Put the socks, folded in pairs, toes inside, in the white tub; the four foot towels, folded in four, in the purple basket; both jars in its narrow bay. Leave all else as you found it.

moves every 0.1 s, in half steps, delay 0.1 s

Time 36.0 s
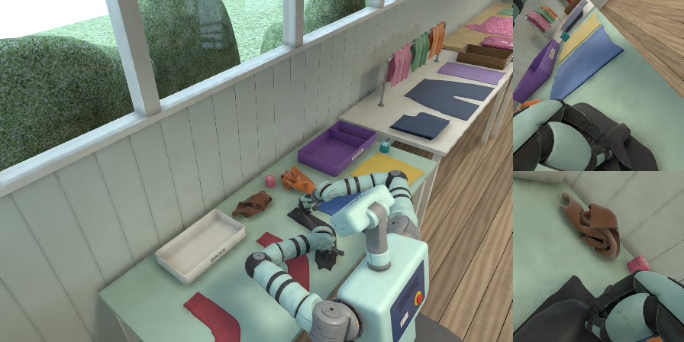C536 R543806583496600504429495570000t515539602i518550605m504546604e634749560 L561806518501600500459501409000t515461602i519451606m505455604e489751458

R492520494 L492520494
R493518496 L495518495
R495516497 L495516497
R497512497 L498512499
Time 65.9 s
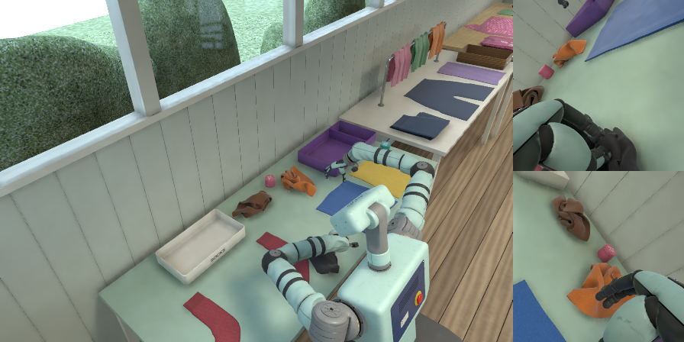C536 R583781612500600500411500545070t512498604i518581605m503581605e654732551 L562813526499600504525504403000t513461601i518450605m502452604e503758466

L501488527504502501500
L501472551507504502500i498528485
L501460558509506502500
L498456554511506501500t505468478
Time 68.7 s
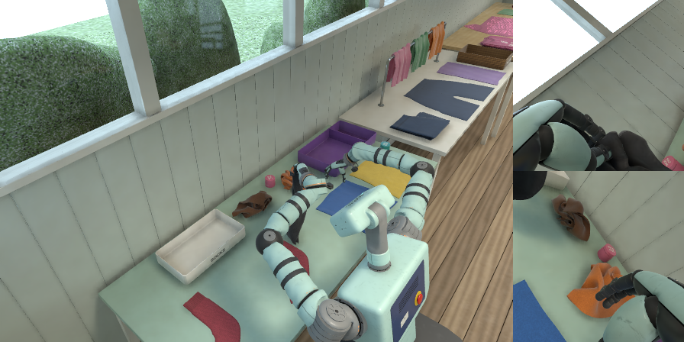C536 R583781612500600500411500545070t512498604i518581605m503581605e654731551 L532736565481577561524563426000t514460602i518449606m503452604e499728463

L476456512509496504500
L476456512509496502500
L476456512507498502500
L480460511507498502500
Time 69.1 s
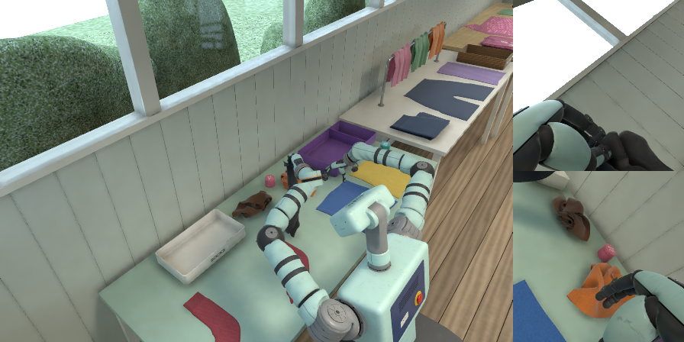C536 R583781612500600500411500545070t512498604i518581605m503581605e654732551 L526726569477573565524569431000t514460602i518449606m503452604e501724463

L489476505
L498492499
hold
hold
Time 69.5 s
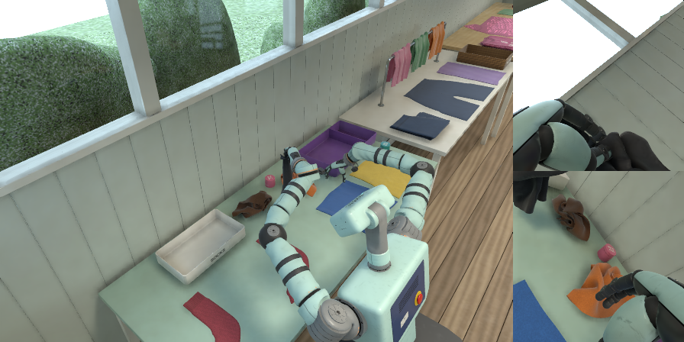C536 R583781612500600500411500545070t512498604i518581605m503581605e654732551 L523720571476571566524571433000t514460602i518449606m503452604e502722463

hold
hold
hold
hold
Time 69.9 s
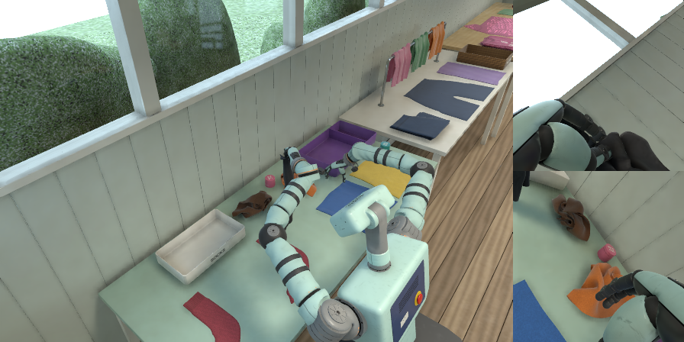C536 R583781612500600500411500545070t512498604i518581605m503581605e654732551 L523720571476571567524571434000t514460602i518449606m503452604e502723463

hold
hold
hold
hold
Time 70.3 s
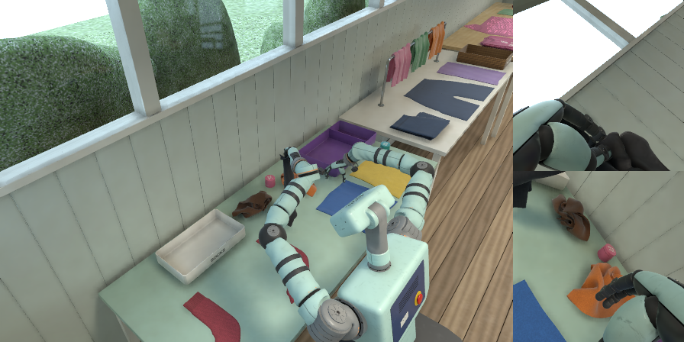C536 R583781612500600500411500545070t512498604i518581605m503581605e654732551 L523720571476571567524571434000t514460602i518449606m503452604e502723463

hold
hold
hold
hold
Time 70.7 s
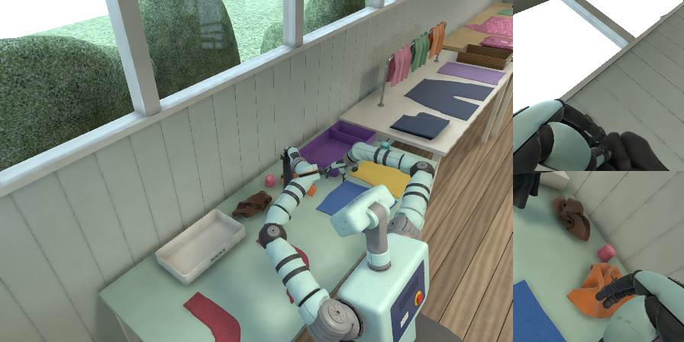C536 R583781612500600500411500545070t512498604i518581605m503581605e654732551 L523720571476571567524571434000t514460602i518449606m503452604e502723463

hold
hold
hold
hold
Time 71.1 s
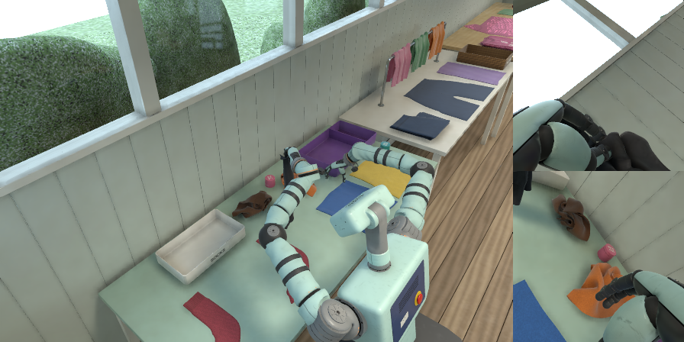C536 R583781612500600500411500545070t512498604i518581605m503581605e654732551 L523720571476571567524571434000t514460602i518449606m503452604e502723463

hold
hold
hold
hold
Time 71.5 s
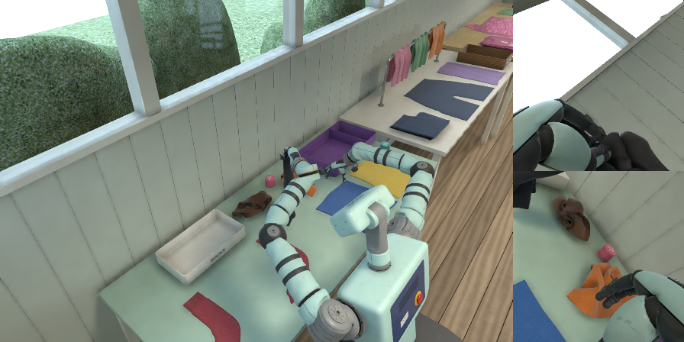C536 R583781612500600500411500545070t512498604i518581605m503581605e654732551 L523720571476571567524571434000t514460602i518449606m503452604e502723463

hold
hold
hold
hold
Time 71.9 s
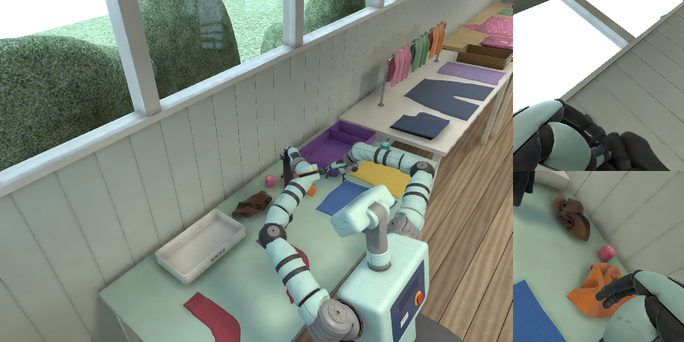C536 R583781612500600500411500545070t512498604i518581605m503581605e654732551 L523720571476571567524571434000t514460602i518449606m503452604e502723463

hold
hold
hold
hold
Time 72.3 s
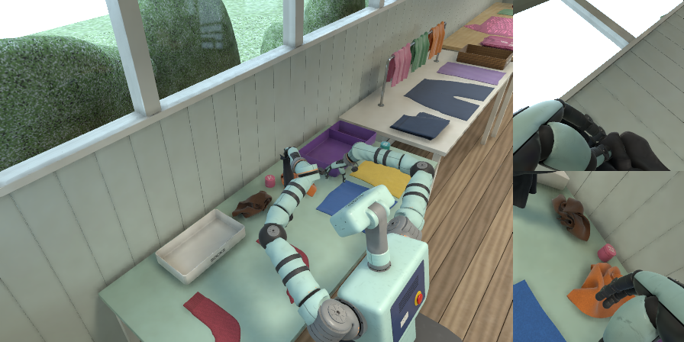C536 R583781612500600500411500545070t512498604i518581605m503581605e654732551 L523720571476571567524571434000t514460602i518449606m503452604e502723463

R490502486501490502500t501501500
R479504476503478505500t501509501i500495501m500497500
R477504475504474507500t500502500i500498500m500498500
R477504475502474508500t500504500i500497500m500495500
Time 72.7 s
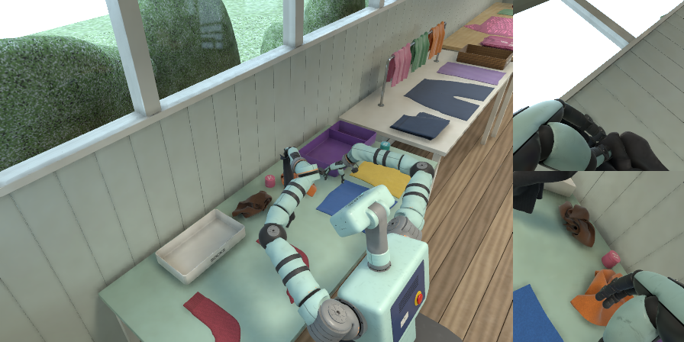C536 R580782610498600501407497537068t513500605i518580606m503580605e654732551 L523720571476571567524571434000t514460602i518449606m503452604e502723463

R477504475502474508500t500502499i500498499m500495500
R475506476502474508500t500503500i500497500m500495500
R475506476500474508500t500504500i500496500m500495500e486508510
R477504475500474508500t500505500i500495500m500495500e488510509
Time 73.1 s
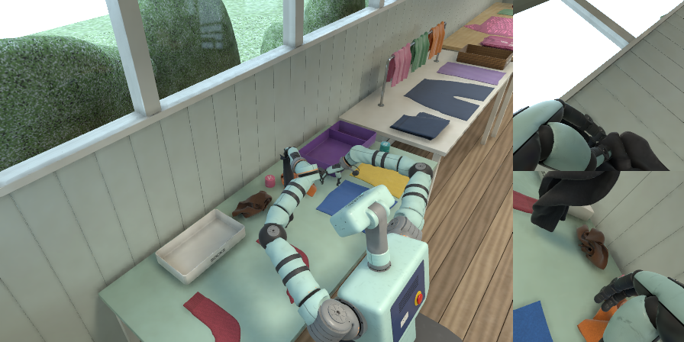C536 R575783605492600502402492520059t513504605i518576605m503575605e653734552 L523720571476571567524571434000t514460602i518449606m503452604e502723463

R477504475502474508500m500495500e490516509
R479506475500474506500t500504500i500496500m500495500e486516510
R477506475500474506500t500504500i500495500m500495500
R476504477500476506500t500504500i500495500m500497500
